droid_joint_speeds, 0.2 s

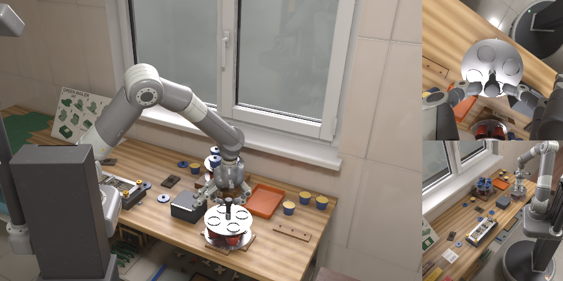R joints 99 33 30 109 -36 52 -159, 198 -494 165, 0 0 -100, 1 100 0, 37, tips 0 -31 158, 30 125 157, 0 29 160, -30 125 157. Torso joints 785. Base. Camera -1019 -420 1098, 88 -1 -48, -1 -100 0

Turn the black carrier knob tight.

[0.00, 0.00, 0.00, 0.00, 0.00, 0.00, 0.00, 0.80, 0.000, 0.024, 0.000, 0.000, 0.000, 0.000, 0.000, -0.026, 0.000, 0.000, 0.000, 0.000, 0.000, 0.000, 0.000, 0.00]
